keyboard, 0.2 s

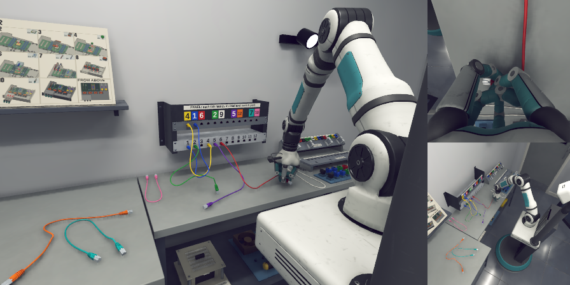R 315 427 898, -4 100 2, 44 0 90, 20, tips 0 -2 133, -14 5 113, 15 20 146, -14 22 141, 21 7 88. Base. Camera 1308, 0 27 96, 100 -2 0

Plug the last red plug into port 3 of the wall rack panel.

> z7 thumb 0 -5 0 ring 3 -6 2
